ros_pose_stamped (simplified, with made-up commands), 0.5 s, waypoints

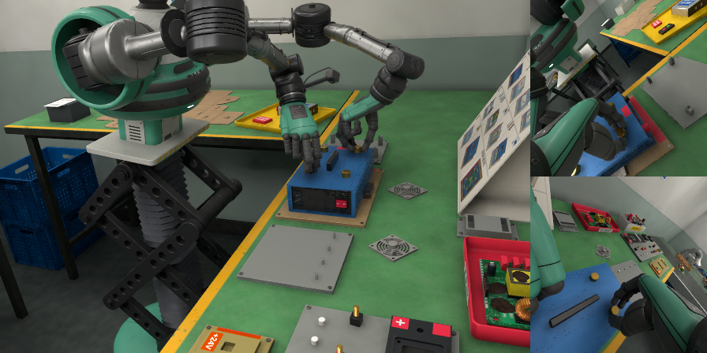R 404 -42 94, 1 0 -100, 50 -86 1, 16, tips 15 30 125, 24 60 125, 6 61 125, -10 43 56, -22 42 51. L 486 98 91, 0 1 -100, 100 -8 0, 15, tips 12 -31 124, 25 -60 126, 6 -62 125, -10 -43 56, -22 -41 51. Base. Camera 681 -938 492, -36 84 -41, 93 36 -8
right_pose: {position: {x: 0.4039, y: -0.0422, z: 0.0938}, orientation: {x: 0.965, y: 0.261, z: 0.003, w: 0.002}}
right_gripper: {position: 0.0156}
right_thumb: {thumb_x: 0.0149, thumb_y: 0.0297, thumb_z: 0.1248}
right_index: {index_x: 0.0243, index_y: 0.0597, index_z: 0.1247}
right_middle: {middle_x: 0.0060, middle_y: 0.0609, middle_z: 0.1249}
right_ring: {ring_x: -0.0098, ring_y: 0.0435, ring_z: 0.0557}
right_little: {little_x: -0.0218, little_y: 0.0415, little_z: 0.0510}
left_pose: {position: {x: 0.4862, y: 0.0981, z: 0.0913}, orientation: {x: -0.733, y: -0.680, z: -0.005, w: 0.003}}
left_gripper: {position: 0.0147}
left_thumb: {thumb_x: 0.0122, thumb_y: -0.0313, thumb_z: 0.1239}
left_index: {index_x: 0.0246, index_y: -0.0604, index_z: 0.1255}
left_middle: {middle_x: 0.0061, middle_y: -0.0615, middle_z: 0.1250}
left_ring: {ring_x: -0.0100, ring_y: -0.0426, ring_z: 0.0557}
left_little: {little_x: -0.0218, little_y: -0.0415, little_z: 0.0507}
base: {forward: 0.0000, left: 0.0000, turn_left: 0.000}

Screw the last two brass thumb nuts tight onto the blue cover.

right_pose: {position: {x: 0.4044, y: -0.0431, z: 0.0934}, orientation: {x: 0.739, y: 0.674, z: 0.000, w: 0.003}}
right_gripper: {position: 0.0269}
right_thumb: {thumb_x: 0.0149, thumb_y: 0.0255, thumb_z: 0.1241}
right_index: {index_x: 0.0243, index_y: 0.0670, index_z: 0.1247}
right_middle: {middle_x: 0.0060, middle_y: 0.0675, middle_z: 0.1248}
right_ring: {ring_x: -0.0096, ring_y: 0.0403, ring_z: 0.0649}
right_little: {little_x: -0.0216, little_y: 0.0396, little_z: 0.0565}
left_pose: {position: {x: 0.4859, y: 0.0984, z: 0.0904}, orientation: {x: -0.337, y: -0.941, z: -0.008, w: -0.002}}
left_gripper: {position: 0.0278}
left_thumb: {thumb_x: 0.0143, thumb_y: -0.0258, thumb_z: 0.1239}
left_index: {index_x: 0.0241, index_y: -0.0691, index_z: 0.1245}
left_middle: {middle_x: 0.0062, middle_y: -0.0678, middle_z: 0.1250}
left_ring: {ring_x: -0.0099, ring_y: -0.0408, ring_z: 0.0632}
left_little: {little_x: -0.0209, little_y: -0.0392, little_z: 0.0586}
base: {forward: -0.0002, left: 0.0000, turn_left: 0.000}
